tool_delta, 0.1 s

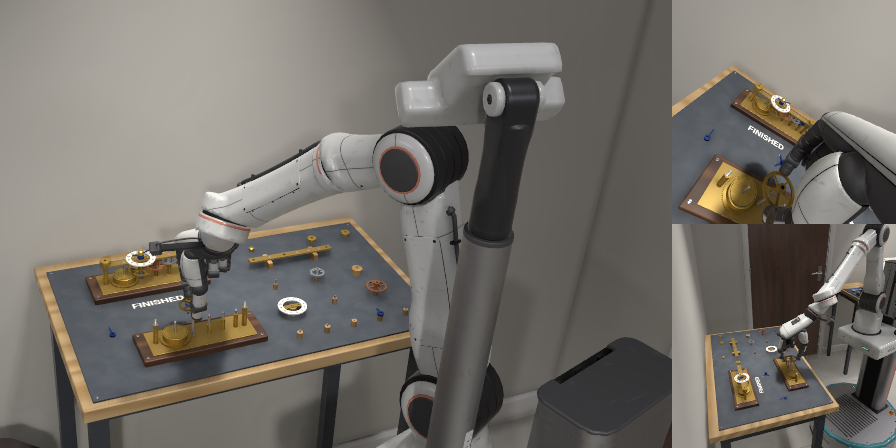R -189 970 1399, -1 100 2, -35 -3 94, 27, tips 22 34 176, 22 100 178, 9 64 89, -14 61 80, -31 59 72. Base. Camera 1067, 4 49 87, 100 -8 0

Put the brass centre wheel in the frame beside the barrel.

R500500505500500500485t500507499i500493499m500500500r500500500l501500500 B500500500
